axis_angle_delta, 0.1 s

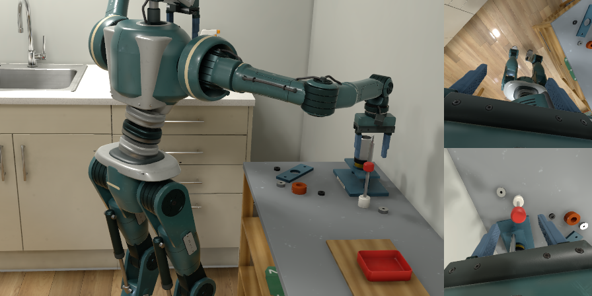R 427 -530 994, 0 -1 -100, -76 65 0, 72. L 259 126 1270, 0 0 -100, 0 -100 0, 110. Base. Camera -1093 -1340 1626, 68 64 -36, 69 -72 4

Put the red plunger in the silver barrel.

right position: -0.3 -0.2 -0.3; rotation: -0.05 0.94 -0.35 0.2
left position: 0.0 0.0 0.0
base: 0.0 0.0 0.0
